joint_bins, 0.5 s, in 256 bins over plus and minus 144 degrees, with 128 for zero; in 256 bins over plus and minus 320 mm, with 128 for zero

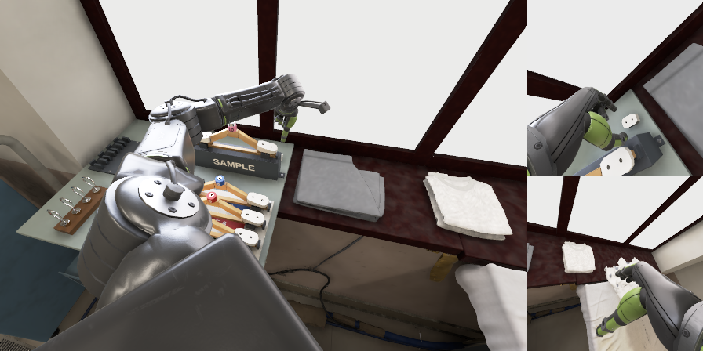R joints 94 27 -64 87 -120 97 -128, 579 -113 399, 0 0 -100, 100 0 0, 96, tips 15 -12 123, 21 106 124, 4 106 125, -13 107 122, -28 104 102. L joints 49 66 -48 79 46 -74 47, 512 548 136, -17 5 -98, -77 -63 10, 30, tips 15 -16 125, 15 -78 126, 6 -43 74, -10 -40 66, -22 -39 60. Torso joints 469. Base. Head 54 48. Camera 72 66 640, 39 54 -74, 81 -59 0

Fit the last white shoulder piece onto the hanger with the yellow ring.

128 128 128 128 128 128 128 255 128 128 128 128 128 128 128 128 128 128 128 128 128 128 128 127 123 127 114 126 133 124 79 128 128 128 128 128 128 128 128 128 128 128 128 128 128 128 128 128 128 128 128 128
